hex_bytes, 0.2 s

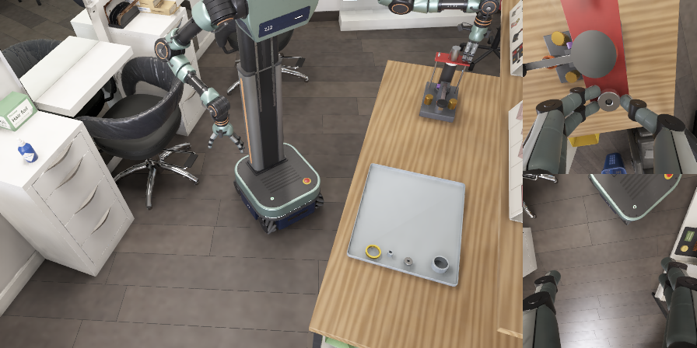R -239 1312 1266, 0 100 0, 99 0 -17, 126, tips 0 -75 146, 12 74 147, -12 74 147. L 810 1058 1487, 0 100 0, 57 0 82, 25, tips 0 21 145, 12 -20 146, -12 -21 146. Base. Camera 2129, -5 77 64, 100 6 0

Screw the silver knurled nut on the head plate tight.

80080080080080080000080080080080080080080080080080F8017FF8037F62BFC5880080C7FF800800800800800800800800800
